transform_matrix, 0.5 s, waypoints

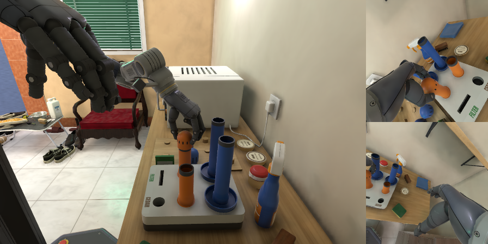R 290 -270 413, 0 0 -100, 90 -44 0, 96, tips 15 -12 123, 21 106 124, 4 106 125, -13 107 122, -28 104 102. L 490 -44 197, 0 -1 -100, -82 57 -1, 38, tips 15 -19 124, 24 -72 126, 7 -72 125, -10 -43 56, -22 -41 51. Base. Camera 384 -543 488, 18 89 -43, 98 -20 0
right matrix: 0.438 0.899 -0.001 0.290 0.899 -0.438 0.005 -0.270 0.004 -0.003 -1.000 0.413; gripper: 0.096; thumb: 0.015 -0.012 0.123; index: 0.021 0.106 0.124; middle: 0.004 0.106 0.125; ring: -0.013 0.107 0.122; little: -0.028 0.104 0.102
left matrix: -0.569 -0.822 0.002 0.490 -0.822 0.569 -0.011 -0.044 0.008 -0.008 -1.000 0.197; gripper: 0.038; thumb: 0.015 -0.019 0.124; index: 0.024 -0.072 0.126; middle: 0.007 -0.072 0.125; ring: -0.010 -0.043 0.056; little: -0.022 -0.041 0.051
base: 0.000 0.000 0.000

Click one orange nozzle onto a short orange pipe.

right matrix: 0.438 0.899 -0.001 0.289 0.899 -0.438 0.004 -0.270 0.003 -0.002 -1.000 0.413
left matrix: -0.570 -0.822 0.002 0.490 -0.822 0.570 -0.010 -0.044 0.008 -0.007 -1.000 0.168; gripper: 0.023; thumb: 0.021 -0.062 0.107; index: 0.022 -0.048 0.118; middle: 0.006 -0.051 0.117; little: -0.021 -0.041 0.051
